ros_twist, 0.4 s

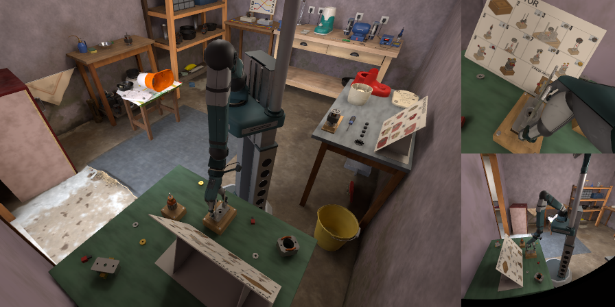R 299 389 78, -17 27 -95, 85 52 0, 52, tips 15 1 125, 15 91 126, 6 45 63. Base. Camera 508 912 883, -33 -67 -67, -91 42 2

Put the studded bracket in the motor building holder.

twist: {linear: {x: -0.001, y: 0.001, z: -0.027}, angular: {x: 0.00, y: 0.00, z: 0.00}}
gripper: {position: 0.037}
thumb: {thumb_x: 0.000, thumb_y: 0.000, thumb_z: 0.000}
index: {index_x: 0.000, index_y: 0.000, index_z: 0.000}
middle: {middle_x: 0.000, middle_y: 0.000, middle_z: 0.000}
cmd_vel: {linear: {x: 0.000, y: 0.000}, angular: {z: 0.000}}
